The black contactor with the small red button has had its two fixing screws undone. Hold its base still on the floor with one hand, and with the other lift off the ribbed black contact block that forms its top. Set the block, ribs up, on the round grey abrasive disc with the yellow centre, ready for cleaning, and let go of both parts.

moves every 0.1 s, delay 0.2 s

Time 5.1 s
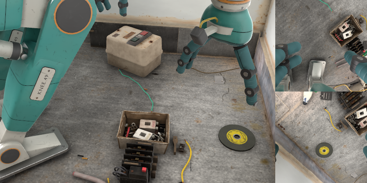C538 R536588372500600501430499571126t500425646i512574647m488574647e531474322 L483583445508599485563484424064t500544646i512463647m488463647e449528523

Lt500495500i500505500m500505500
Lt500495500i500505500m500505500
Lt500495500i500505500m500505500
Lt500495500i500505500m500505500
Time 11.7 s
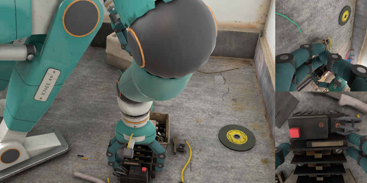C538 R499655378500600500401500515082t500445645i512545646m488545646e509542328 L502621454547569446564430467000t500505644i512497646m488497646e405565510

Rt500494500i500493500m500488500
Rt500504500i500498500m500498500
Rt500519500i500492499m500493499
Rt500530498i500485497m500486497
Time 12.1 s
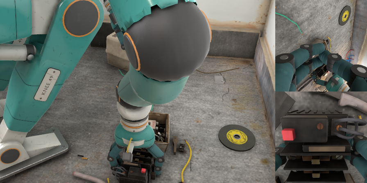C538 R498658378500600500401500515073t500444645i512535647m488533647e508544329 L502621454547569446564430467000t500505644i512497646m488497646e405565510

Rt500528496i500482496m500483496
Rt500529495i500477495m500478495 Lt500499500
hold
Ri500476494m500477494
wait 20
R500493500
R500485499
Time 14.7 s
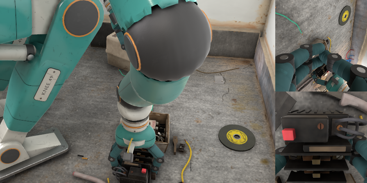C538 R498658378500600500401500516062t500455646i512534646m488533646e508543329 L502622454547569446564430467000t500505645i512497646m488497646e405565510

R500476498
R501467498
R504458504500503500500 Li500501500
R509454512500507500500 Lm500501500
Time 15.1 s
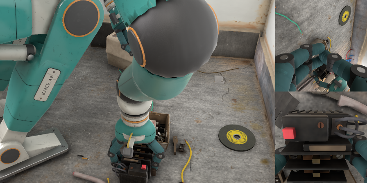C538 R498652378500600500401500515062t500455646i512534646m488533646e509540326 L502622454547569446564430467000t500505645i512497646m488497646e405565510

R514461522500512500500
R519471532500517500500
R522479538500519500500 Li500501499
R523485541500519500500
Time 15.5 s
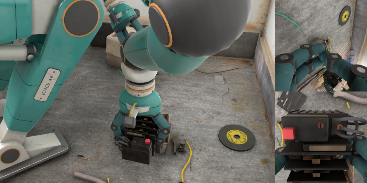C538 R502634383500600500403500526062t500455646i512534646m488533646e515532323 L502621454547569446563430467000t500505645i512497646m488497646e405565510

R523491542500518500500
R524494542500518500500
R524497542500518500500
R525499543500518500500
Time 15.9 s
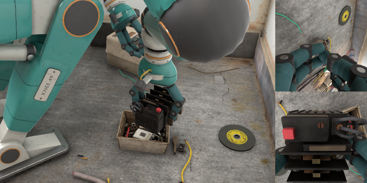C538 R512628400500600500415500552062t500455646i512534646m488533646e517539331 L502622454547569446564430467000t500505645i512497646m488497646e405565510

R525502543500519499500
R524505541500519499500
R524510540500518500500
R524516537500517500500
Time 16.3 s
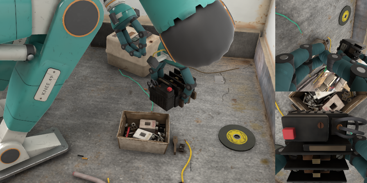C538 R523628419500600500433500574062t500455646i512534646m488533646e519550346 L502622454547569446564430467000t500505645i512497646m488497646e405565510

R521526531500515499500
R517535525500511499500
R512537515500506499500
R507534507
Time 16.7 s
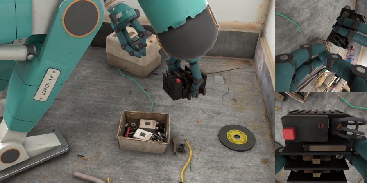C538 R533636435500600500455500589062t500455646i512534646m488533646e518558364 L502622454547569446564430467000t500505645i512497646m488497646e405565510

R504527502
R503518501
R501508500
R500501500
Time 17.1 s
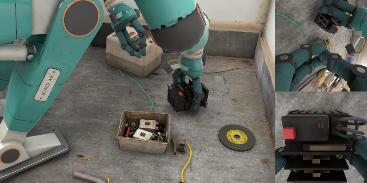C538 R537652440500600500460500592062t500455646i512534646m488533646e516562375 L502622454547569446564430467000t500505645i512497646m488497646e405565510

hold
hold
hold
R500500499
R500502499
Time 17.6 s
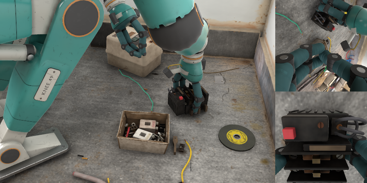C538 R537654440500600500460500591062t500455646i512534646m488533646e516562376 L502622454547569446564430467000t500505645i512497646m488497646e405565510

R500504500
R500504501
R500504501
R501504500
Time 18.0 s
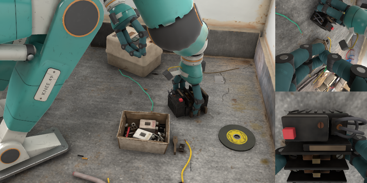C538 R537656440500600500460500591062t500455646i512534646m488533646e515562377 L502622454547569446564430467000t500505645i512497646m488497646e405565510

R501503500
R500498500
hold
hold
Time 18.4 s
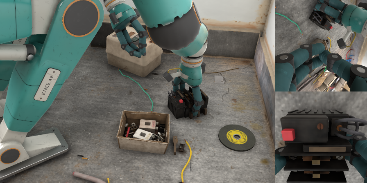C538 R537658440500600500460500591062t500455646i512534646m488533646e515562378 L502621454547569446564430467000t500505645i512497646m488497646e405565510

R500499500
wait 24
Rt500525496i500479496m500480496 L503500497
R500500500t500512499i500491499m500491499 L507501494
Rt500499500i500501500m500501500 L510501491
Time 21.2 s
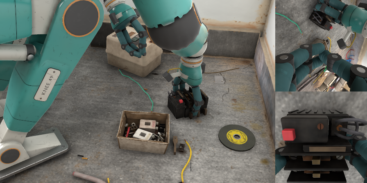C538 R537658440500600500460500591062t500455646i512534646m488533646e515562378 L502622454547569446564430467000t500505645i512497646m488497646e405565510

Rt500498500i500502500m500502500 L513501489
Rt500498500i500503500m500503500 L515502487
R500500500500500501500t500497500i500504500m500504500 L517503485
R501499500499500502500t500490500i500513500m500515500 L518504485
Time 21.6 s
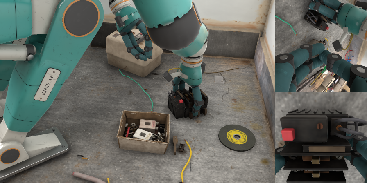C538 R537658440500600500460500591066t500452646i512536647m488535647e515562378 L507622450547569446564430467000t500505645i512497646m488497646e409566507

R502498500498500504500t500484500i500517500m500518500 L517505485
R503496500496501508500t500482499 L517505484
R504494500495501511500t500485498 L517506484
R504492501495501513500t500500499 L517508486
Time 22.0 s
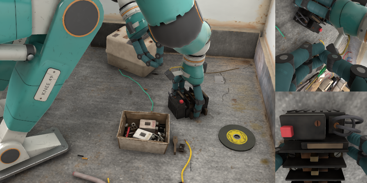C538 R538657440495600498460500592091t500441646i512550647m488550647e516562379 L515624443547569445564430467000t500505645i512497646m488497646e418568502

R504492501494502514500t500508500 L516510487
R504493502494502513500t500511501m500501500 L513511489
R505494502495501513500 L509511491
R505495501496501511500 L506509494
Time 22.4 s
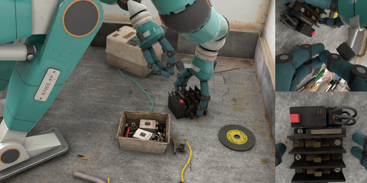C538 R539654440476597490462500593098t500439645i512554647m488554647e521559388 L522628436547569445563430467000t500505645i512497646m488497646e426568496

R504496501496501508500 L503508496
L502504498
L501501500
R500500499500500500500
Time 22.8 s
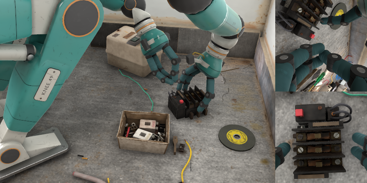C538 R541651441462591485464500593093t500444646i512554647m488554647e525555400 L524632434547569445564430467000t500505645i512497646m488497646e431567492

hold
hold
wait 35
L501504499
L503515497500499500500
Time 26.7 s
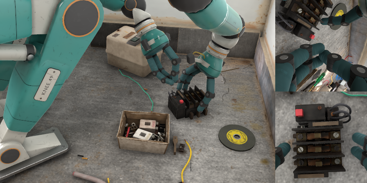C538 R541651440462591485464500593093t500444646i512554647m488554647e525555401 L524632434547569446564430467000t500505645i512497646m488497646e431567492

L504524495
L503525496
L502521498
L501515500
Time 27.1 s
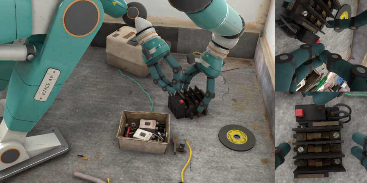C538 R541651440462591485464500593093t500444646i512554647m488554647e525555401 L525639432548569446564430467000t500505645i512497646m488497646e434567489

L501509500
L500504500
hold
hold
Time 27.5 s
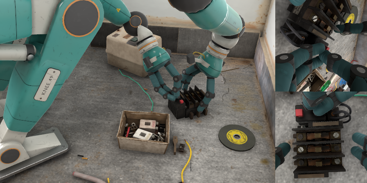C538 R541651440462591485464500593093t500444646i512554647m488554647e525555401 L526645432548569446564430467000t500505645i512498646m488497646e438565487

hold
L500502500
Rt500505500i500493500m500494500 L500503500m500501499
Rt500510500i500488500m500488500
R501500501500499500500i500488500m500488500
R501499501t500508500i500488500m500488500
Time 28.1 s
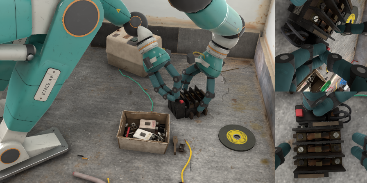C538 R541651440462591485464500593091t500445646i512553647m488553647e525555401 L526645432548569446564430467000t500506645i512499645m488497646e439565486

R501499500t500506500i500488500m500488500
Rt500506500i500488500m500488500 Lt500499499i500498501
Rt500507500i500492500m500488500
Rt500502499i500497499m500498499 Lm500501500
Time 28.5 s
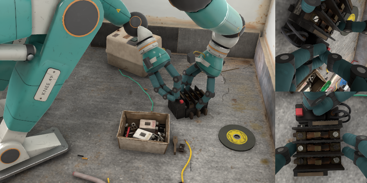C538 R541651441462591485463500593066t500455646i512538647m488538647e525555401 L526645432548569446564430467000t500506645i512499645m488497646e439565486

Rt500511499i500493498m500493498
Rt500519497i500487497m500488497
Rt500519498m500487498 Lt500499499i500497501
Rt500522497i500483497m500483497
hold
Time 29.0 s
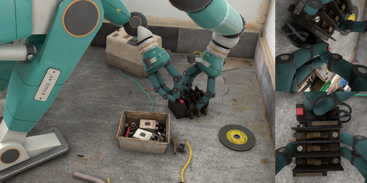C538 R541651440462591485463500593062t500456645i512535646m488535646e525555401 L526645432548569446564430467000t500506645i512500645m488498646e439565486

hold
R500494500
R500488500 Lt500499500
R501483500500498500500
R502479500500495500500
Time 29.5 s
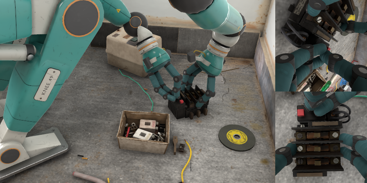C538 R541649440462591485463500593061t500456645i512534646m488535646e525555400 L526645432548569446564430467000t500507644i512500644m488498646e439565486

R502477498500490500500 Lt500499499
R503476496500485501500
R505476494500483501500 Li500496501
R508478492500483500500 L500502500
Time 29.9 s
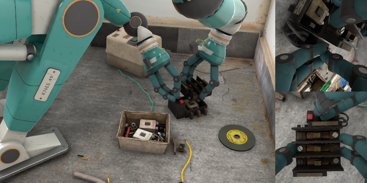C538 R542640440464591481452500588061t500456645i512534646m488535646e527555393 L526645432548569446564430467000t500507644i512500644m488498646e439565486

R511482488499482500500 Li500496502
R513486485499482501500 Lt500499500
R515490483500483501500 Lt500499500
R516494481500483500500 Lt500500499
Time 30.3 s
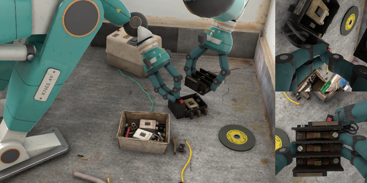C538 R546631435471591471430500572061t500456645i512534646m488535646e531552389 L526645432548569446564430467000t500507644i512500644m488498646e439565486

R516499481500483500500 Lt500500499
R516503481500483501500
R516506482500482500500 Li500495502
R515508482500482500500 Lt500499500
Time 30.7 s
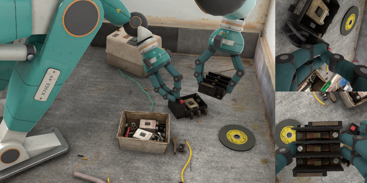C538 R553630426479591465414500551061t500456645i512534646m488535646e535549384 L526645432548569446564430467000t500508644i512500644m488498646e439565486

R514510482499483500500
R514512483500483500500
R513514485500482500500
R511516485500483500500
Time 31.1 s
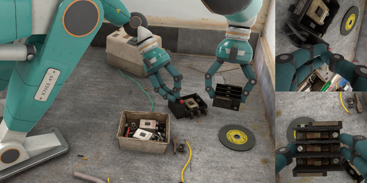C538 R560634418489591460403500526061t500456645i512534646m488535646e537547381 L526645432548569446564430467000t500508644i512500644m488498646e439565486

R510518487500483500500
R510519488500483500500
R508519490500484500500
R506517492500487500500
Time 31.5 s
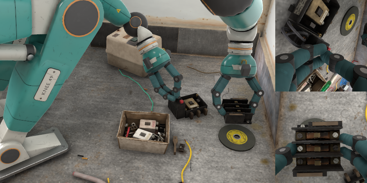C538 R565641412500591459400499499061t500456645i512534646m488534646e537547380 L526645432548569446564430467000t500508644i512500644m488498646e439565486

R504515494500491499500
R504513495501494499500
R502507497 Lt500500499
Lt500500499
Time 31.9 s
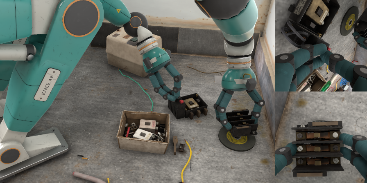C538 R568649409508591459402500482061t500456645i512534646m488534646e535549381 L526645432548569446564430467000t500508644i512500644m488498646e439565486

R500500501500500500500 Lt500499500
R500500500 Lt500500501
hold
R500502500
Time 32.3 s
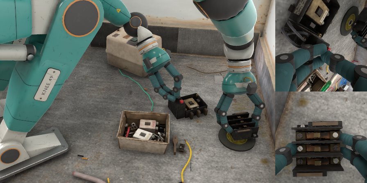C538 R568650408508591460402500480061t500456645i512534646m488534646e534550381 L526645432548569446564430467000t500508644i512500644m488498646e439565486

R500504500
R500505501 Lt500500499
R500505500
R500505500
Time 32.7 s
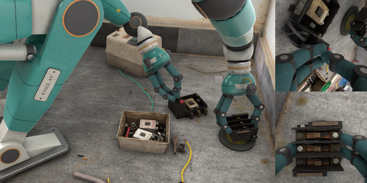C538 R568652408508591460402500480061t500456645i512534646m488534646e534550382 L526645432548569446564430467000t500508644i512500644m488498646e439565486

R500505500
R500505500 Lt500499500
R500505500
R500505500
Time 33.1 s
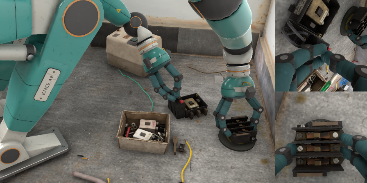C538 R568654408508591460402500480061t500456645i512534646m488534646e533551384 L526645432548569446564430467000t500508643i512500644m488498646e439565486

R500505501
R500505501
R500505500
R500500500
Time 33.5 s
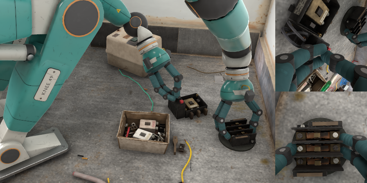C538 R568656408508591460402500480061t500456645i512534646m488535646e532552387 L526645432548569446564430467000t500508644i512500644m488498646e439565486

hold
hold
hold
hold
hold
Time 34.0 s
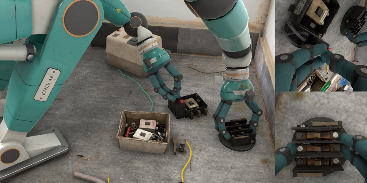C538 R568656408508591460402500480061t500456645i512534646m488534646e532552387 L526645432548569446564430467000t500508644i512500644m488498646e439565486

Rt500516498i500487498m500487498 L499500501t500500501i500494502
Rt500505500i500496500m500496500 L498497502t500508502i500486504m500491501
Rt500499500i500501500m500501500 L496493503t500523502i500471504m500477502
Rt500498500i500502500m500502500 L495488504t500529501i500468503m500473501
R500498500t500497500i500503500m500504500 L491483507t500525500i500473501m500472500
